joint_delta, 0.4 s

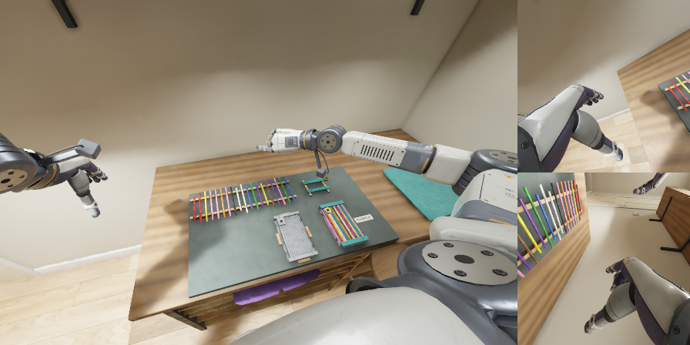R joints 52 76 -63 108 94 -16 -79, 606 -322 1004, 82 -9 -57, 17 98 10, 72, tips 15 -12 123, 16 105 124, 6 43 75, -10 40 66, -21 39 60. L joints 89 55 -80 118 61 -82 64, 546 201 1069, 0 0 -100, -100 0 0, 96, tips 15 12 123, 21 -106 124, 4 -106 125, -13 -107 122, -28 -104 102. Torso joints 716. Base. Camera 124 -34 1429, 64 -30 -71, -42 -91 0

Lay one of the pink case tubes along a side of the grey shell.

R485482542457638295635499t500500500i500500500m500500500r500500500l501500500 L498500499500498501501500 T501 B500500500
